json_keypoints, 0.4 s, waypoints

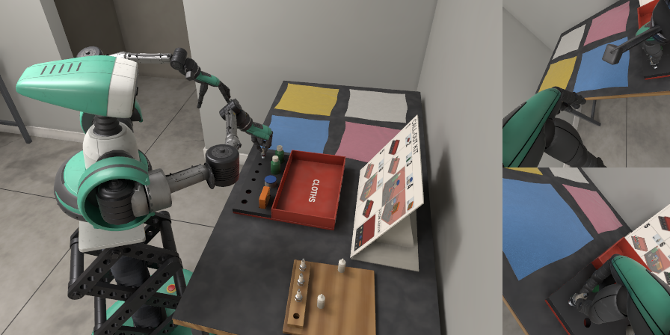R 551 152 66, 3 -2 -100, 98 -19 3, 0, tips 15 37 124, 16 56 126, 7 45 63, -10 43 56, -22 42 51. L 420 357 190, 0 0 -100, -100 1 0, 96, tips 15 12 123, 21 -106 124, 4 -106 125, -13 -107 122, -28 -104 102. Base. Camera 174 -1024 975, 21 75 -63, 95 -31 -5
{"right": {"points": [548.3, 154.2, 185.5, 541.5, 154.2, 65.3, 561.2, 150.4, 65.8], "thumb": [15.2, 37.2, 124.4], "index": [16.0, 55.6, 125.8], "middle": [6.7, 45.1, 62.7], "ring": [-9.9, 43.1, 56.1], "little": [-22.2, 42.1, 50.9]}, "left": {"points": [420.3, 357.3, 309.9, 361.7, 357.4, 190.2, 477.7, 356.4, 189.6], "thumb": [15.1, 12.0, 123.1], "index": [21.1, -105.7, 124.2], "middle": [4.0, -106.2, 125.3], "ring": [-12.5, -106.9, 121.5], "little": [-28.1, -104.4, 102.2]}, "base": [0.0, 0.0, 0.000]}

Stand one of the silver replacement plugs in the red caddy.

{"right": {"points": [546.8, 153.8, 183.1, 540.1, 153.9, 62.8, 559.7, 150.1, 63.4], "thumb": [16.8, 52.2, 119.5], "index": [19.0, 41.0, 120.5], "middle": [6.7, 45.0, 62.5], "ring": [-10.2, 42.5, 55.8], "little": [-21.8, 42.1, 50.9]}, "left": {"points": [420.3, 357.2, 309.9, 361.7, 357.3, 190.2, 477.7, 356.2, 189.6]}, "base": [0.0, -0.2, 0.000]}
